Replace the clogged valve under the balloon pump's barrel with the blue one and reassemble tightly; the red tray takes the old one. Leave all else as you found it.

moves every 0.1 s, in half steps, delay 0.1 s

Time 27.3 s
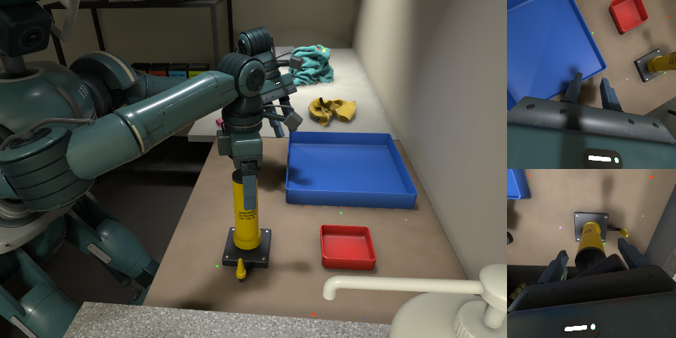C531 R493599394499600499505499400092e435557348 L517596450532589467428500431034e471593521

R500500500500616500460
R500500500500604500460
R500500500500550500460
R500500500500486500460
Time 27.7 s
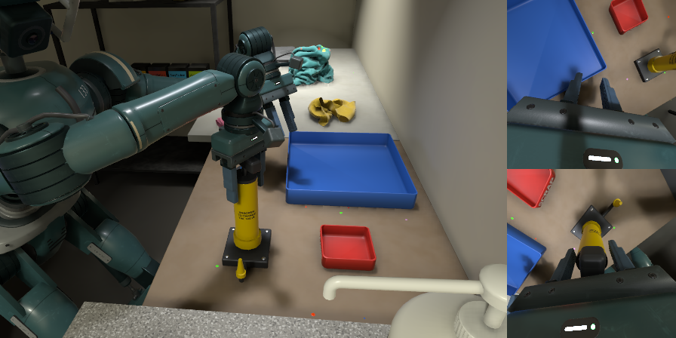C531 R493599394500600499428499431056e434555348 L517596450532589467428500431034e471593521

R500500500500436500460
R500500500500406500490
R500500500500394502490
R500500500500390502490
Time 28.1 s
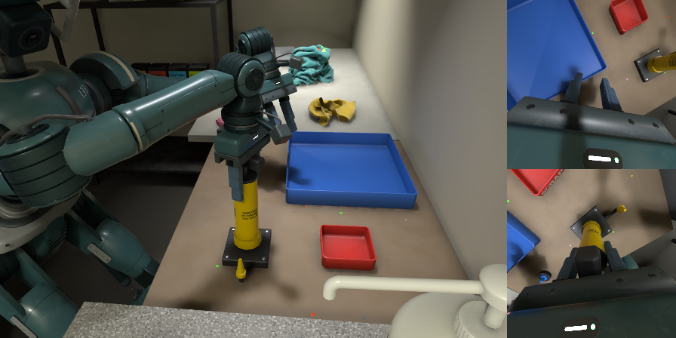C531 R493599394500600499458499409045e434556348 L517596450532589467428500431034e471593521

R500500500500392500500
R500498500500392500500
R500498498500392502500
R500496498498392502500
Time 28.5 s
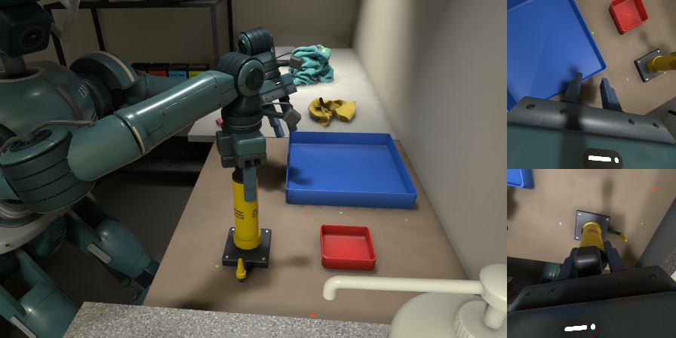C531 R493599394500600500539500408045e435558348 L517596450532589467428500431034e471593521

R500494498498392500500
R500494498500394500500
R500492498500394500500
R500492498500396500500
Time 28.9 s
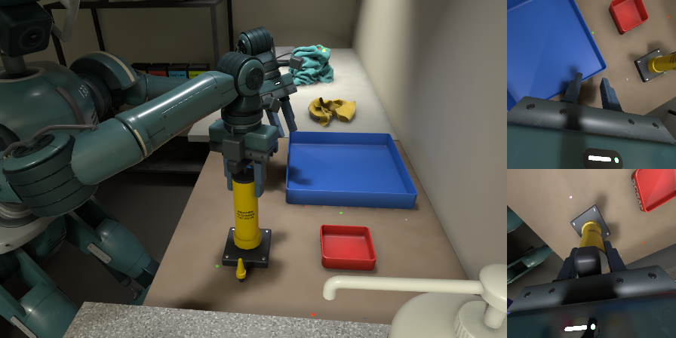C531 R492599394500600499594500466045e435559348 L517596450532589467428500431034e471593521

R502490498500414502500
R502492498500440502500
R500498500498468500500
hold
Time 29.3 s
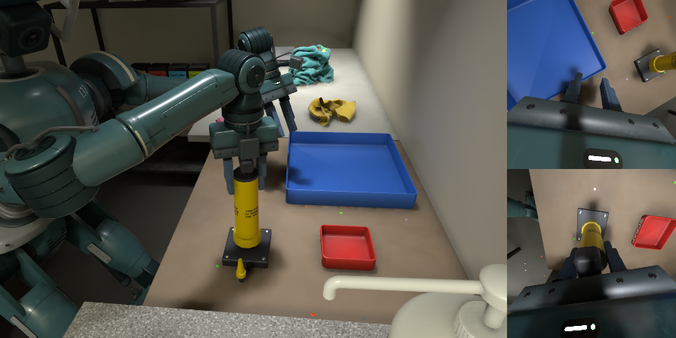C531 R493598394499600500596501529045e436560349 L517596450532589467428500431034e471593521

hold
R500490500500500500500 L495500492
R500478500e496480504 L491502483
R498460500e493458509 L482506465
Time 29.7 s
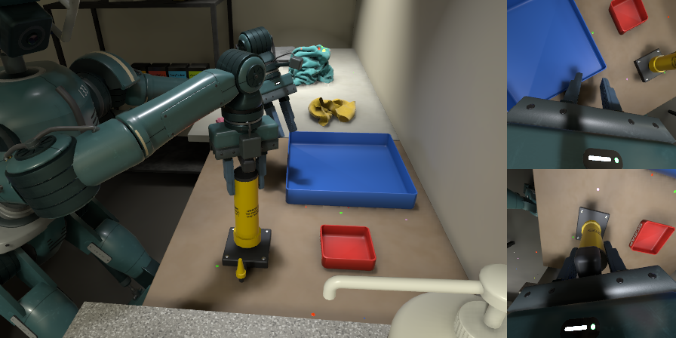C531 R493597394499600499594501533045e436559349 L516596450532589467428500431034e471593521

R498444496500502498500e488454507 L474508450
R492436478500506494500e479456491 L467510432
R487440455499510490500e466454468 L460514419e519490455
R479460429499514486500e451466437 L458514411e519486451
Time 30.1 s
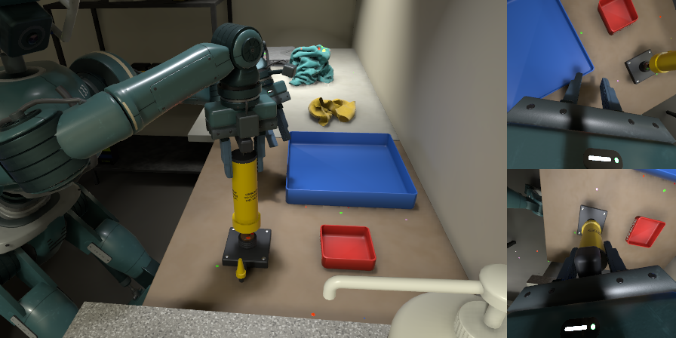C531 R492586392501600499595499531045e433550349 L511598439532589467428500431034e474595514

R472480414499518482500 L458512413
R471490408499520480500 L458516411
R474490412499520480500 L456516411
R477490423499518484500 L458516415
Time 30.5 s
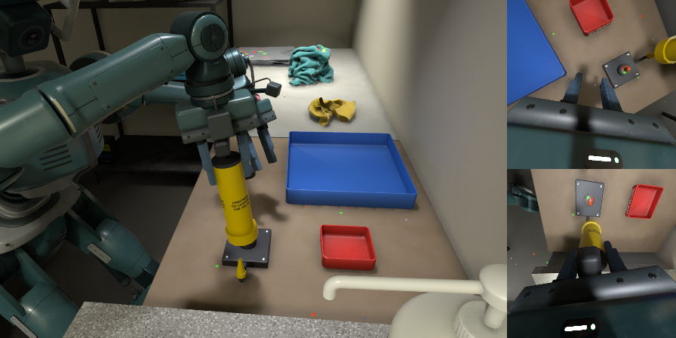C531 R487580374515599497597486519045e420546333 L502601419532589467428500430034e477593500

R479490433499514486500 L460518419
R484492447499512488500 L467522430
R487494459499510490500 L472528444
R492496472500506494500 L484534467
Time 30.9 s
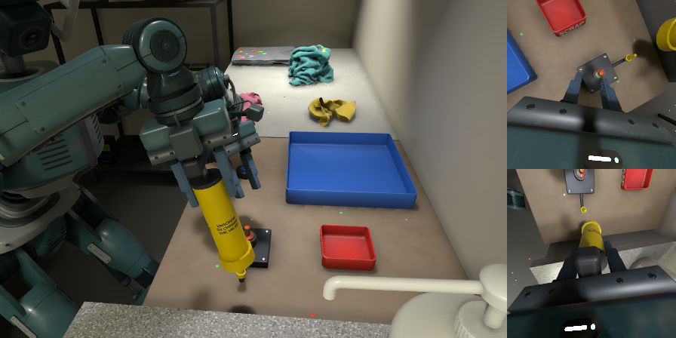C531 R482579359526596494596475508045e409548321 L493606401533589467428500430034e478594485

R495498484 L493536486498502500500
R498498494 L498526496
L500516500
R500498500500502498500 L500508500
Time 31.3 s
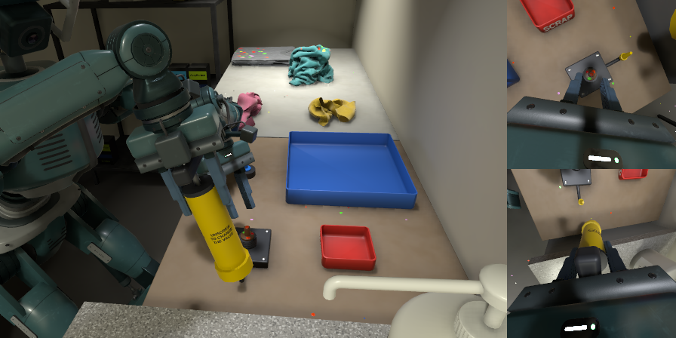C531 R481578355528596493596472505045e406549319 L491613396532588466428500431034e477598482

hold
R500500500500500500500
hold
hold
hold
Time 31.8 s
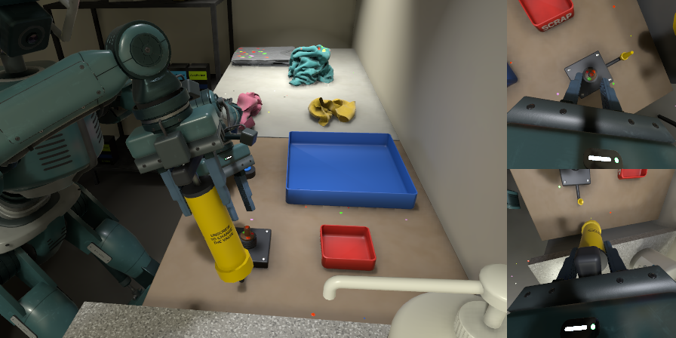C531 R481578355528596493596472504045e406549318 L491614396532588466428500431034e477599482

L504510498
L506520494
L509530489
L511536485
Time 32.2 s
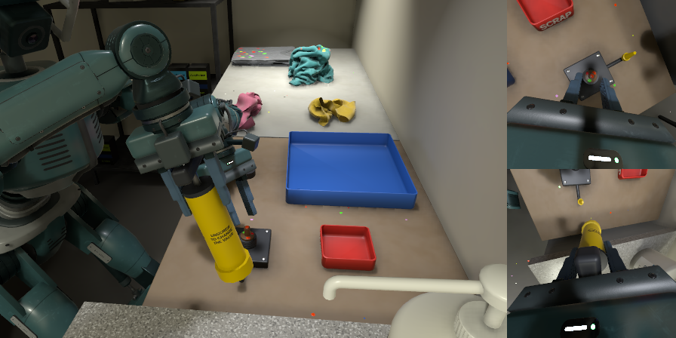C531 R481578355528596493596472504045e406549319 L492617395532588466428500431034e477600482

L509530489
L504518494500500500466
L502506496
L502502498
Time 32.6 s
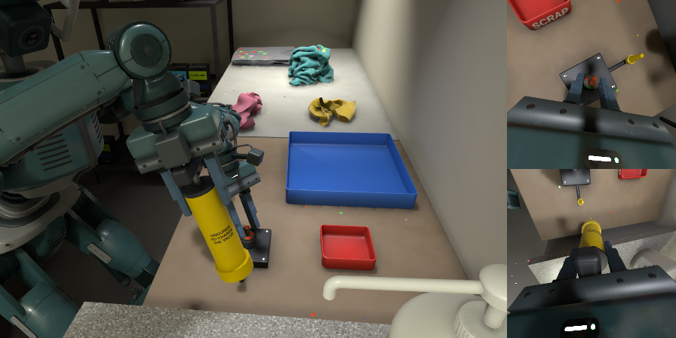C531 R481578355528596493596472504045e406549319 L493622393532589466428500431025e476602482

hold
hold
hold
L500490500
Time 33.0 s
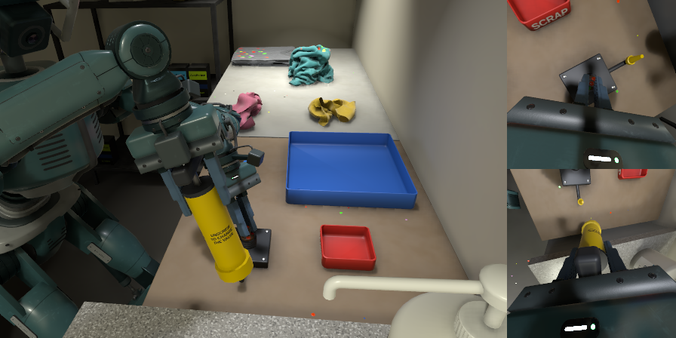C531 R481578355528596493596472504045e406549319 L494622393532588466428500431010e476603481

L502478500
L508458499500498500500
L524446500500496498500e511462491
L558458500500492498500
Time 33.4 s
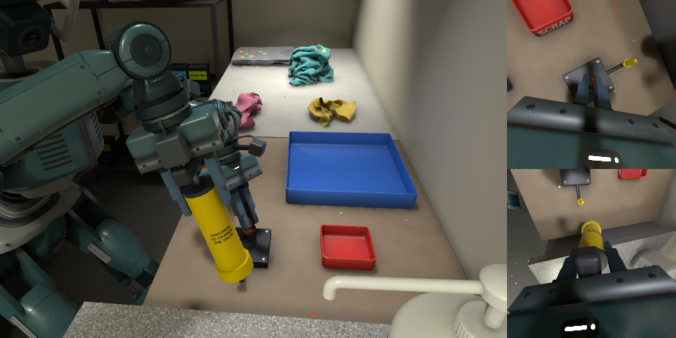C531 R481578355528596493596472504045e406549319 L495616393533588467428500430011e476600480

L590480502500488500500
L606492503498488500500
L610496502498486500500
L608498500500486498500
